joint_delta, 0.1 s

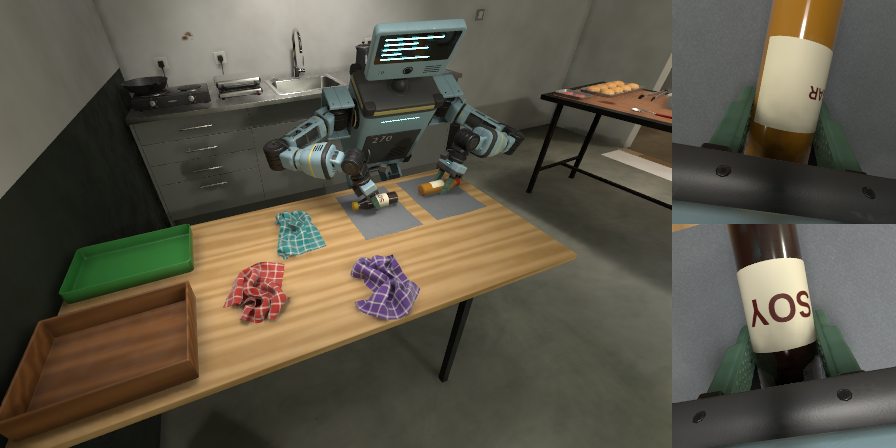R joints 101 61 -69 118 -83 76 -42, 450 -213 18, -3 42 -91, 100 8 1, 47. L joints 95 40 -65 124 -101 81 -7, 425 75 17, 3 -42 -91, -100 -9 1, 47. Torso joints 311. Base. Camera 1417 -605 681, -79 19 -59, 27 96 -4

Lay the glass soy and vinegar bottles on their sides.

R498502502499504497496490 L500501501501501500500490 B500500500
